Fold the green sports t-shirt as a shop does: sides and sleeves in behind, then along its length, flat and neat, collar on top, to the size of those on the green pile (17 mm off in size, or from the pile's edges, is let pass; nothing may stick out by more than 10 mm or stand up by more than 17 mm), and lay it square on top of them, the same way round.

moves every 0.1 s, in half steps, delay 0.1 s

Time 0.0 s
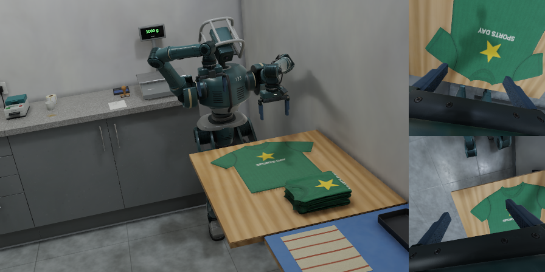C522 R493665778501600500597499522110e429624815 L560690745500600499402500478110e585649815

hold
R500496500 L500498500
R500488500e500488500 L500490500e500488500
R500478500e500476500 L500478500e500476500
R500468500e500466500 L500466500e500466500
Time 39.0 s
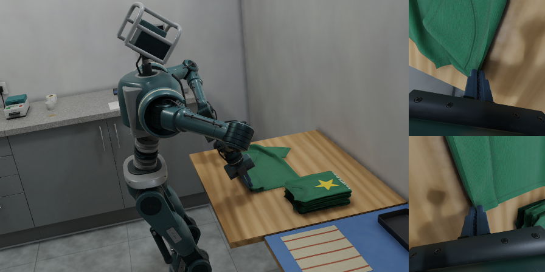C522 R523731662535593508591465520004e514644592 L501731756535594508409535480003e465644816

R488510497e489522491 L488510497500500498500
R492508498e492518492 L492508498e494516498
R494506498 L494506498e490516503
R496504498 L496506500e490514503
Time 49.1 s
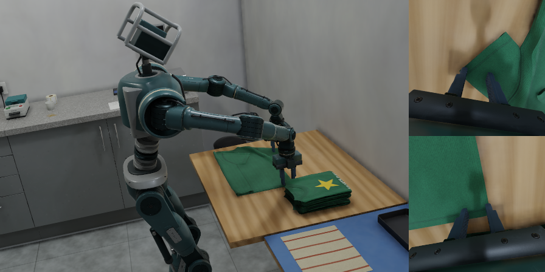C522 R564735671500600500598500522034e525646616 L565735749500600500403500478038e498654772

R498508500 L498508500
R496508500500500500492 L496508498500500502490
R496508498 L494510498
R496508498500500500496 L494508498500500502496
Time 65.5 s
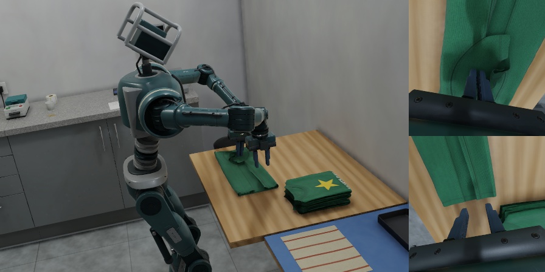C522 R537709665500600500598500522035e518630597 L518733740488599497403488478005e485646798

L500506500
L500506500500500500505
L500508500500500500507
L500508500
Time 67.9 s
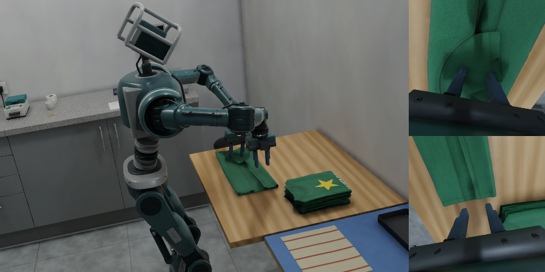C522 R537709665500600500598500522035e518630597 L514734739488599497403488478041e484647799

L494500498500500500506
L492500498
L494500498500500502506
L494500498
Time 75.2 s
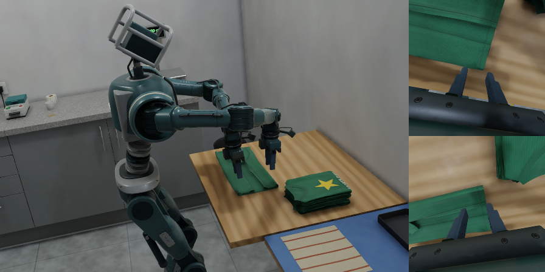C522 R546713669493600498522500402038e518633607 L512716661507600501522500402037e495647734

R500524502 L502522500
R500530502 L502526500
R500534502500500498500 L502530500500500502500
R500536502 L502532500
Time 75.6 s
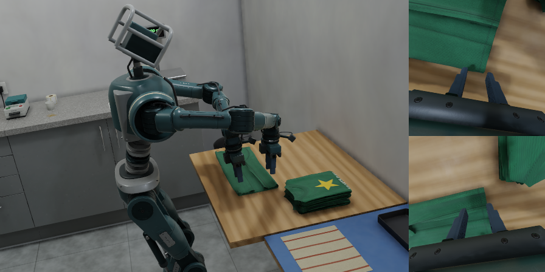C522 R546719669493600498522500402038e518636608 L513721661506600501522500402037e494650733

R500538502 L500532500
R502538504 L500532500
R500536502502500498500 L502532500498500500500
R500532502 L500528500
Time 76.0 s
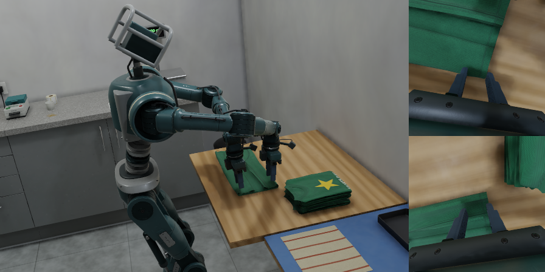C522 R546727670494600498522500402038e518640610 L513728661506600501522500402037e493654732

R500526500 L502524502
R502518502 L500518500
R500512500 L500510500500500502500
R500506500
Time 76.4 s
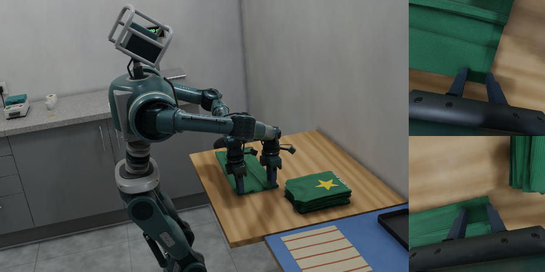C522 R546732670495600499522500402038e518643611 L513733661505600501522500402037e492657732

R500502500
L500500500
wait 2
R500502500 L500504500
R500504500 L500506502
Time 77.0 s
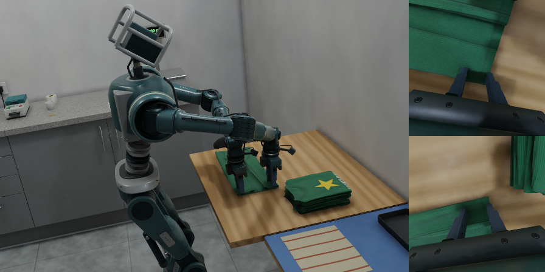C522 R546733670495600499522500402038e518644611 L513733661505600501522500402037e492658731

R500506500 L500506502
R500508500 L500506502
R498508500 L500506500
R498506500 L500506500
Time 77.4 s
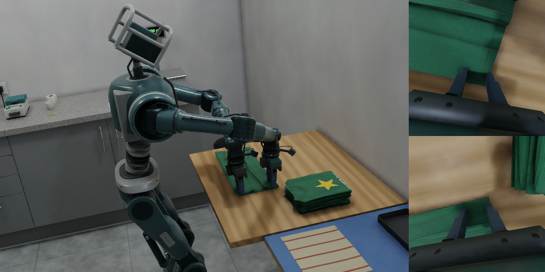C522 R546734670495600499522500402038e518645612 L513734662505600501522500402037e492658731

R500506500 L500506500
R500506500500500500495 L500506500500500500495
L500506500
hold
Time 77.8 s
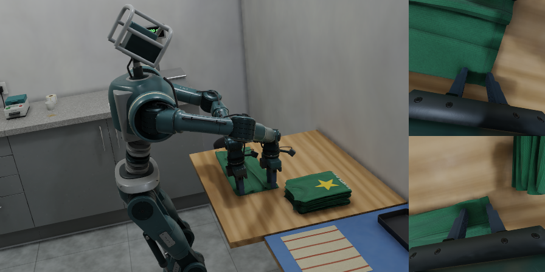C522 R546735670495600499522500402033e518645612 L513735661505600501522500402032e492659731

R500506498
R500506498500500500495 L500506502502500500495
hold
hold
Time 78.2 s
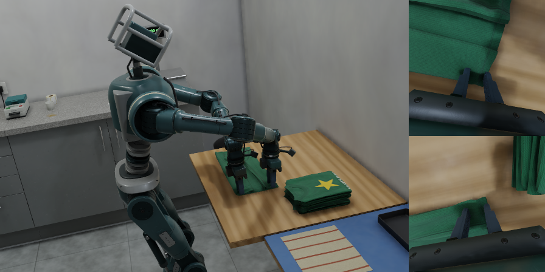C522 R546735670496600499522500402029e518645612 L513735661505600501522500402027e492659731

R500508500
R500506500500500502495 L500506502500500500495
hold
hold
R498508498
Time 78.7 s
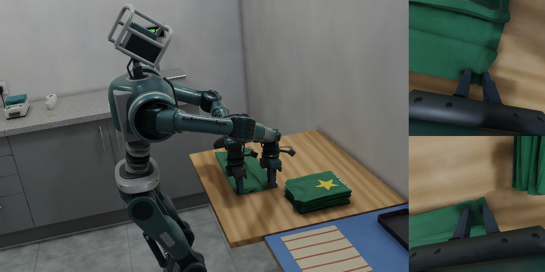C522 R546735670495600499522500403024e518645612 L513735661506600501522499402023e492659731

R498506498500500500495 L502506502500498502495
hold
R500508498500500502495 L500506502502500500495
hold
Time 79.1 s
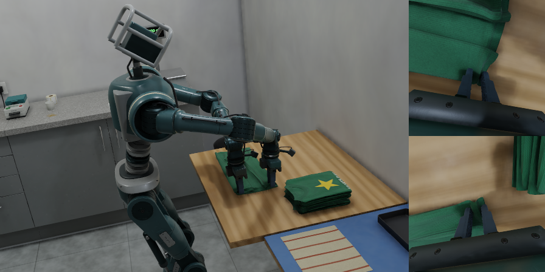C522 R546735670495600499522500403015e518645612 L513735661505600501522499402014e492659731

R500506498500500500495 L500506502500500500496
hold
R500508498498500500497 L500506500500500500496
hold
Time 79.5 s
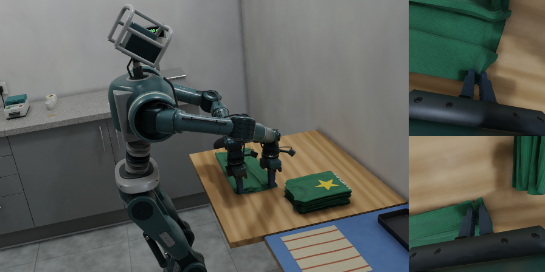C522 R546735670495600499522500403006e518645612 L513735662505600501522499402007e492659731

R500506498
L500506502
hold
L500506502500500502490
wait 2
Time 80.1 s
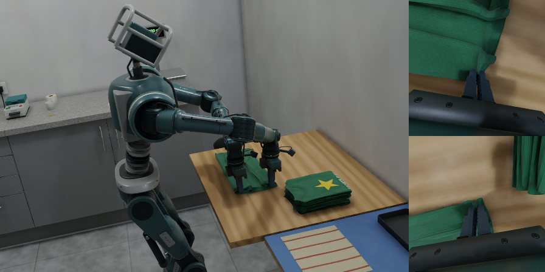C522 R546735670496600499522500403005e518645612 L513735661505600500522499402005e492659731

R500508498
hold
hold
R500506498
hold
hold
R500508498
hold
hold
R500506498
L500508502
hold
R500508498 L500506502
hold
hold
hold
R500506498
hold
hold
hold
R500508498
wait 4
R500506498
hold
hold
hold
R500508498
hold
hold
hold
R500506498
hold
hold
R500508498
hold
hold
hold
R500506498
hold
hold
R500508498
hold
hold
R500506498
hold
hold
R500508498
hold
hold
R500500498 L500500502
R500494498 L500494502
R500486500 L502486502
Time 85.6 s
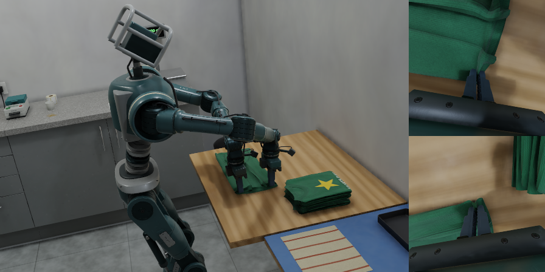C522 R546734670495600498522500403005e518645612 L513734662505600501522500402005e492659732

R500478502 L500478500
R500472502 L498472502
R498468504 L500468504
R498464508 L500464508
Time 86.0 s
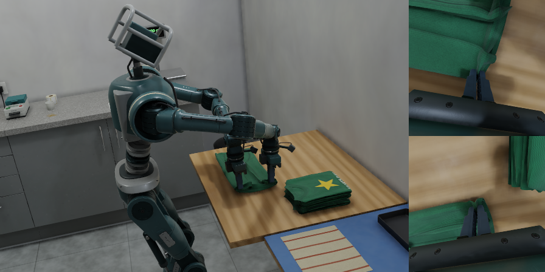C522 R546729671495600499522500403005e518642611 L513728662505600501522499402005e493656733

R499462512500502502500 L499462512502498500500
R497460514 L497458514
R495460518 L495460516
R495460522 L495460520e507472526
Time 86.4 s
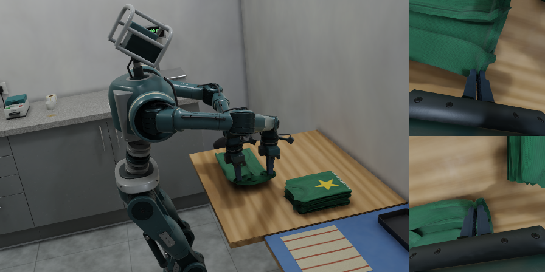C522 R545721673494600499521500402005e519639611 L513721665505600501522500403005e494652736

R495462524 L493462524
R495464524 L495464526
R493466526 L495468524
R495470526 L493472524
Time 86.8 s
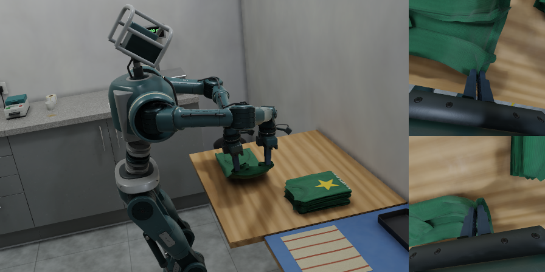C522 R544713678494600499521500402005e519635613 L512712670505600501522500403005e495647742

R493476524 L493474524
R495480522502500500500 L495478522
R497484520 L495484520
R497490514 L497490514
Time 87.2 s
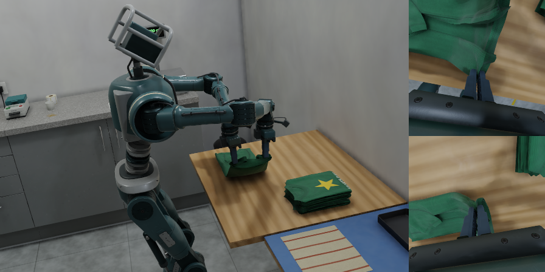C522 R543707684494600499522501402005e520632616 L510707675505600501522500403005e495644748

R498494508 L498494508
L500498504
R500498502
L500500500
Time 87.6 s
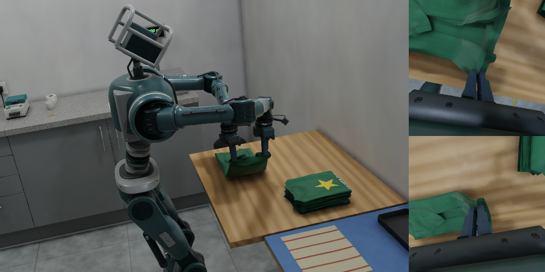C522 R542706685494600499522501402005e520632618 L510706677505600502522500403005e495643751

R500500500
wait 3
B500501500
B500504500
B500509500
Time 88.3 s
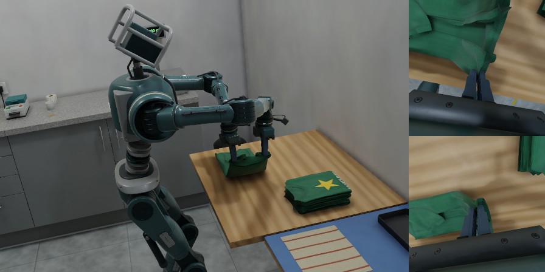C522 R542706685494600499522501402005e520632618 L510706677505600502522500403005e495643751

B500514500
B500519500
B500524500
B500528500
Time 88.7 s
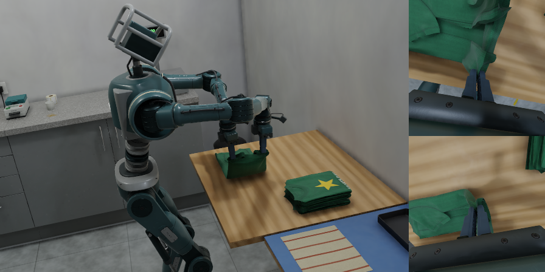C522 R541706692494600499522501402005e519632623 L508706684505600502522501403005e494643756

B500531500
B500534500
B500535500
B500536500
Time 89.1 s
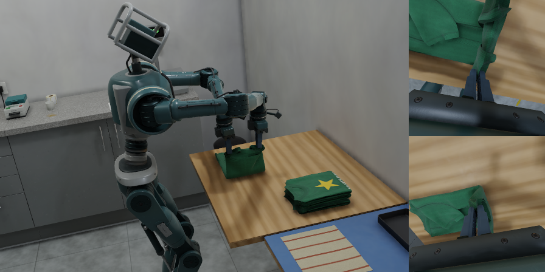C522 R538706706494600499522501402005e516632636 L505706697505600502522500403005e491643769

B500536500
B500535500
B500534500
B500532500
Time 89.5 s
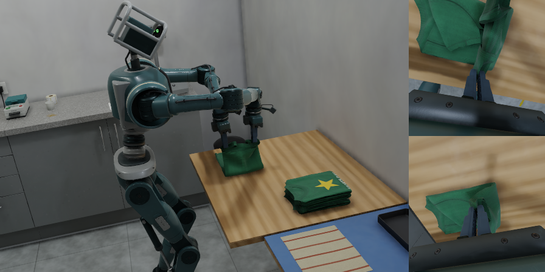C522 R534706721494600499522501402005e513632652 L502706713505600501522500403005e488643785

B500529500
B500525500
B500521500
B500516500
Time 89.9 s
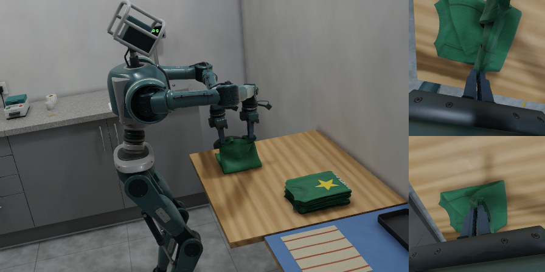C522 R532706733494600499522500402005e510632664 L499706725505600501522500403005e485643797

B500511500
B500505500
hold
hold
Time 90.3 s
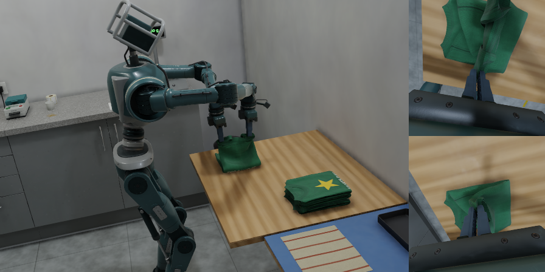C522 R531706737494600499522500402005e509632669 L498706729505600501522500403005e484643802

hold
hold
hold
hold
R500502502 L500502502
